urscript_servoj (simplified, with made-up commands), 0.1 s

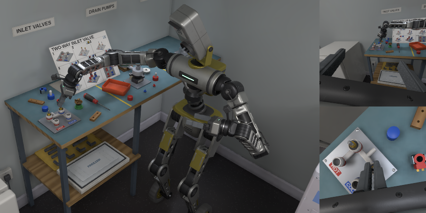R joints 57 66 -50 81 -121 77 41, 533 -508 77, 38 -22 -90, -50 -86 0, 6. L joints 17 48 19 115 -55 75 -59, 388 229 304, 28 -96 -7, -91 -25 -34, 110. Torso joints 424. Base. Camera 1413 818 1154, -66 -50 -57, -64 76 8
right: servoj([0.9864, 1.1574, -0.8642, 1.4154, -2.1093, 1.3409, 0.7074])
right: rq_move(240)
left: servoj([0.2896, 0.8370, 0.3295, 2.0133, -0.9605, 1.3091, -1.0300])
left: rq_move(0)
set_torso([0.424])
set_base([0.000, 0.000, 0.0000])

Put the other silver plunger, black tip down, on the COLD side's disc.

right: servoj([0.9806, 1.1564, -0.8658, 1.4133, -2.1109, 1.3335, 0.7093])
right: rq_move(254)
left: servoj([0.2904, 0.8372, 0.3285, 2.0131, -0.9609, 1.3088, -1.0299])
set_base([0.000, 0.000, -0.0001])
